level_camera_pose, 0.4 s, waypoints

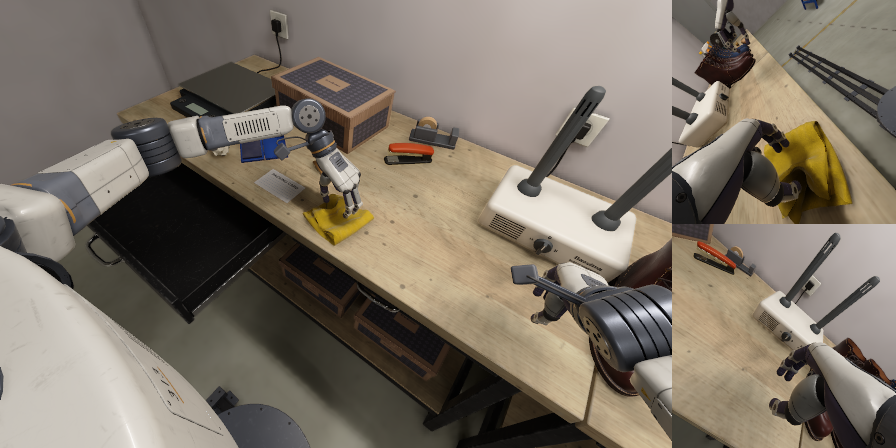R 361 478 228, 4 100 8, 55 -9 83, 34, tips 15 22 125, 24 71 125, 6 71 125, -10 40 66, -21 39 60. L 21 562 527, -1 100 1, -79 -2 62, 52, tips 15 -13 124, 24 -80 125, 6 -80 125, -10 -41 65, -22 -40 59. Base. Camera 1510, 2 77 64, 100 -3 0
R590619307504600508555491583034t500500500i500500500m500500500r500500500l500500500 L505640382499600501421498562052t500500500i500500500m500500500r500500500l500500500 B500500500

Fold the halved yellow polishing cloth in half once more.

R590619307505600508555491583033t501500500m500499500r500500499 L505637382499600501422498562052m500499500r500501501
